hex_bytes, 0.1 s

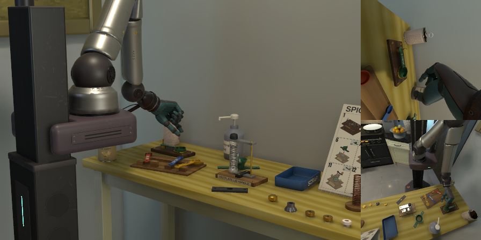R -7 408 1867, 65 76 -9, 23 -8 97, 15, tips 16 26 124, 15 68 126, 6 43 74, -10 41 66, -21 39 59. Base. Camera 1281, 0 19 98, 100 0 0

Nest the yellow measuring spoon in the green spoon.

7E778181C76F80F75AD86800800800800800800800800800800800800800800800800800800
